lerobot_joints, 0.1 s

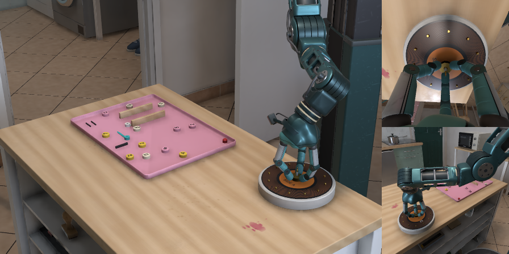R joints -84 29 60 -40 -85 -95, 200 458 46, 0 0 -100, -100 -1 0, 20, tips 0 -19 152, 17 10 151, -14 8 151. Torso joints 761. Base. Camera 684 1746 860, -15 -88 -45, -98 18 -2
{"j1.pos": -83.7, "j2.pos": 29.5, "j3.pos": 59.8, "j4.pos": -39.7, "j5.pos": -84.8, "j6.pos": -94.8, "grip.pos": 13, "thumb_x.pos": 0.0, "thumb_y.pos": -18.7, "thumb_z.pos": 151.6, "index_x.pos": 16.5, "index_y.pos": 9.5, "index_z.pos": 151.1, "middle_x.pos": -14.3, "middle_y.pos": 8.3, "middle_z.pos": 151.1, "t1.pos": 761.1, "forward.pos": 0.0, "left.pos": 0.0, "turn_left.pos": 0.0}

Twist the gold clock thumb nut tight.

{"j1.pos": -83.7, "j2.pos": 34.0, "j3.pos": 51.3, "j4.pos": -39.5, "j5.pos": -91.4, "j6.pos": -80.9, "grip.pos": 0, "thumb_x.pos": 0.0, "thumb_y.pos": 1.3, "thumb_z.pos": 140.7, "index_x.pos": -7.7, "index_y.pos": -4.6, "index_z.pos": 135.6, "middle_x.pos": 9.1, "middle_y.pos": -5.0, "middle_z.pos": 135.9, "t1.pos": 760.8, "forward.pos": 0.0, "left.pos": 0.0, "turn_left.pos": 0.0}
